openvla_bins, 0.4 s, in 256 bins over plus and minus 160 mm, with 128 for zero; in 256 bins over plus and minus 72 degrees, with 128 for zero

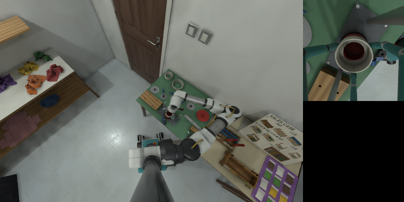R 188 121 1027, 3 37 93, -67 70 -26, 79, tips 0 -44 199, 40 24 199, -40 24 199. Base. Camera 1079, 0 -39 -92

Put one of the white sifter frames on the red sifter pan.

128 122 113 128 128 128 124 128 110 130 153 142 134 103 142 134 128 128 128
